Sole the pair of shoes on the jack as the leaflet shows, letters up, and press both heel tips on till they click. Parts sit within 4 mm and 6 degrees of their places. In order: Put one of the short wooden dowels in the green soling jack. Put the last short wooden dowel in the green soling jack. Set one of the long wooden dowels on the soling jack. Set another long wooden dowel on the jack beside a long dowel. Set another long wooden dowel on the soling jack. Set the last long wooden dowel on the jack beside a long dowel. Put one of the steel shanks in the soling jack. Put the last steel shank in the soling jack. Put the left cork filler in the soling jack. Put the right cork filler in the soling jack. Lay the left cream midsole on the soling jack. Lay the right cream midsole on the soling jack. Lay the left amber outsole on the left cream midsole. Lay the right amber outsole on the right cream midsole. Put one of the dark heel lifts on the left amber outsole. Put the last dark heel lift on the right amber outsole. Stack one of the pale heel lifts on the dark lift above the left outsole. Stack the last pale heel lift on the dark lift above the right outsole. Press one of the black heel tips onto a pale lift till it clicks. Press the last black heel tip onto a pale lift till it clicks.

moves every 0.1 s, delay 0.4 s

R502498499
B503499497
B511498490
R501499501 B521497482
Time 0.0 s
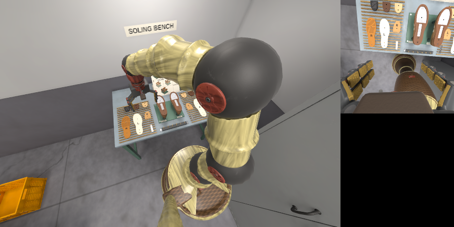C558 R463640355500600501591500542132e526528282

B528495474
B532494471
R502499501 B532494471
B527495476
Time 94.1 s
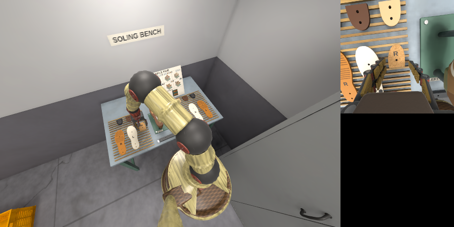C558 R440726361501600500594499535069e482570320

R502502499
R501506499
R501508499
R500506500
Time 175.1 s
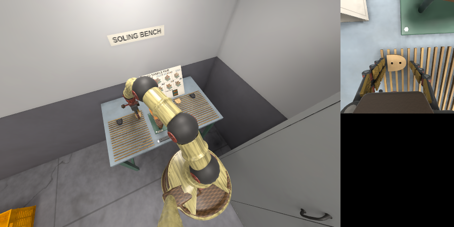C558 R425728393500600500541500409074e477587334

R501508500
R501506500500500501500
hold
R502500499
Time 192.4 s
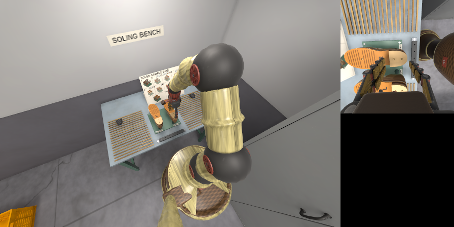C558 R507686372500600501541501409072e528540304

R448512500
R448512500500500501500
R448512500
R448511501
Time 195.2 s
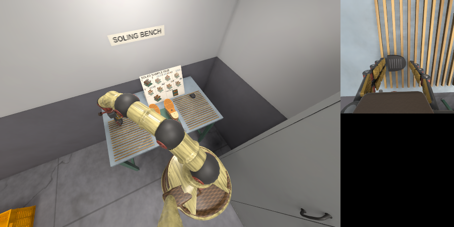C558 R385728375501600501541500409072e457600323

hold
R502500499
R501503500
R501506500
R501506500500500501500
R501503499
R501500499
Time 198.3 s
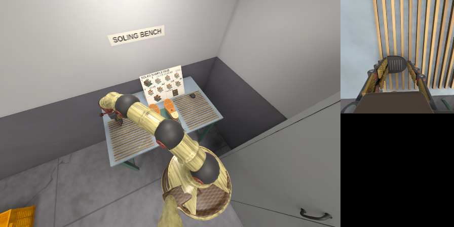C558 R385731375500600501541501409056e457602324

R540463492
R548469491
R552473492
R553477491
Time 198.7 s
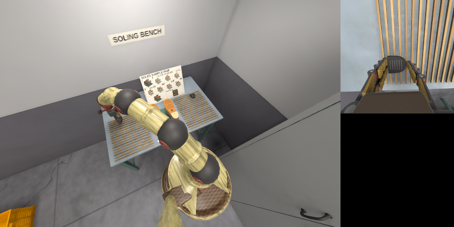C558 R389718374499600501541502409056e461593322

R553478491
R553479490
R554479490
R554479490
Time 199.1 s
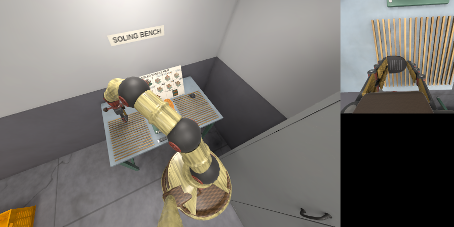C558 R408707371499600501541502409056e472574319

R554479491
R553479491
R553479491
R554479490
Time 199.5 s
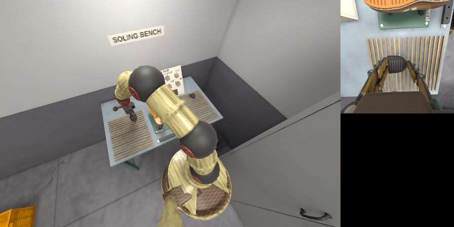C558 R429698367499600501541502409056e486560314

R554479491
R554481491
R553486491
R548497491
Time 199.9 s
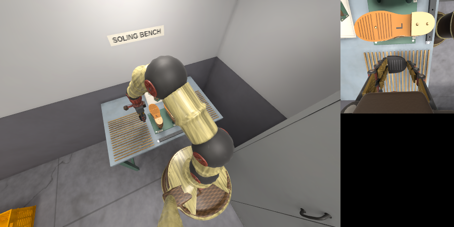C558 R451690364499600501541502409056e500549308

R540508493
R525514496
R511514499
R503509499
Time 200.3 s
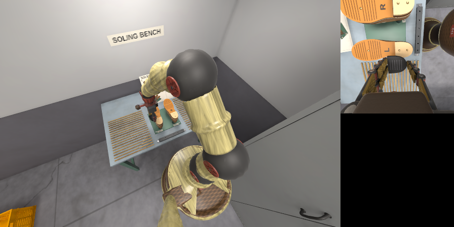C558 R472684360499600501541502409056e514541300

hold
R502498499
R503497499500500501500
hold
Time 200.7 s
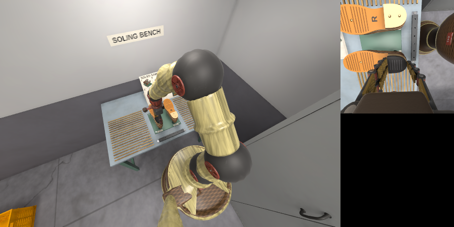C558 R480690359500600500541500409057e517541300

R501499500
hold
hold
hold
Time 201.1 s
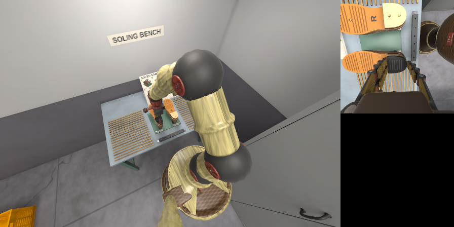C558 R481690359500600501541501409058e517541301

R501499499
hold
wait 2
R502502500
R502505500500500499500
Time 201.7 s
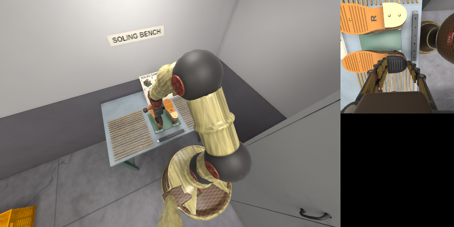C558 R480690359500600501541501409058e517541301

R502506499
R501505500
R502508499
R502511500
hold
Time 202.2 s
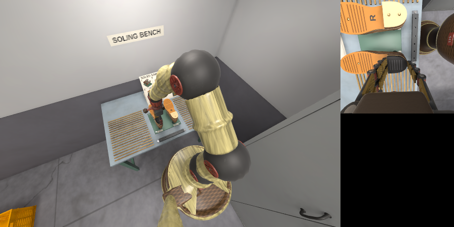C558 R480692359500600500541500409058e516542302

R502511500
hold
hold
R502505500
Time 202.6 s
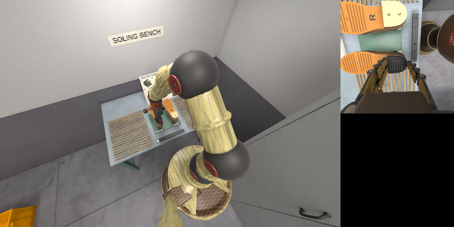C558 R480693360500600501541501409059e515543304

R502501500
R502498500
R502496500
R501495500
hold
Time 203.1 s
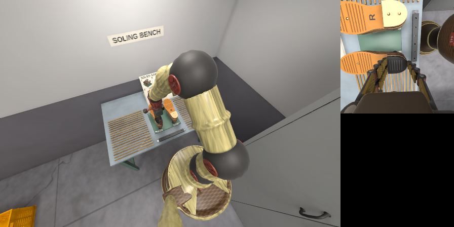C558 R480693360500600501541501409058e515543304

hold
R501495500500500500513
hold
hold
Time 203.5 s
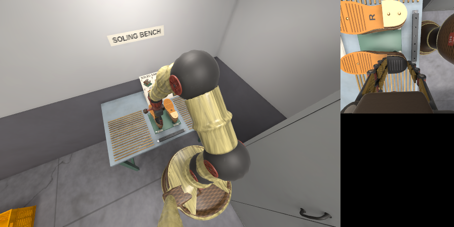C558 R481693359500600501541501409058e516543302

hold
hold
hold
R502500499
hold
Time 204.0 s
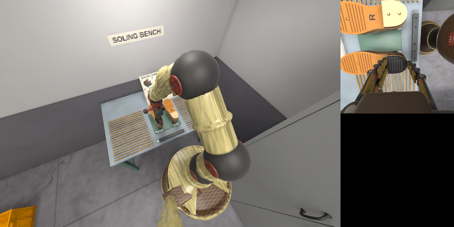C558 R481693358500600501541501409059e516542302

R502495499
R502487499
R506479504
R512475512
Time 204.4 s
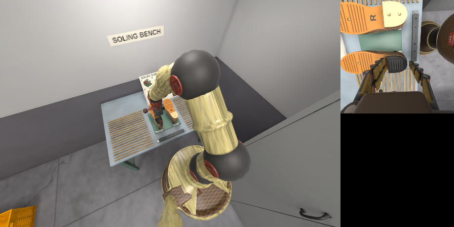C558 R480692359500600501541501409071e516542302

R521479523
R529488534
R534500539
R535508541
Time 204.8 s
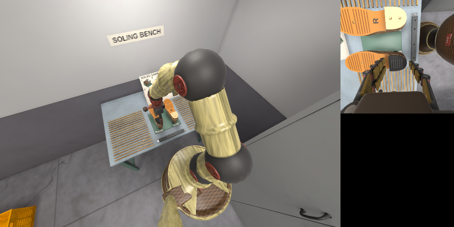C558 R482686360500600501541501409071e519540300

R535511540
R535512539
R536512539501500500500
R536512539
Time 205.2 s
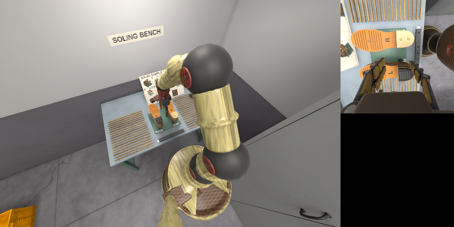C558 R493683374500600500541500409071e522540304

R535512540
R534513540
R534513540
R535513539
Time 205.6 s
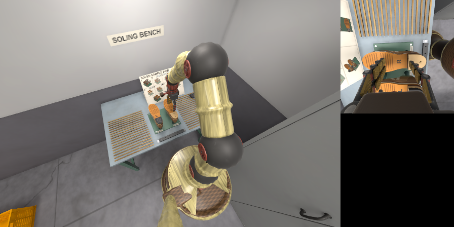C558 R508688391499600500541500409071e526546316

R535512539
R534512540
R534512540
R534513540
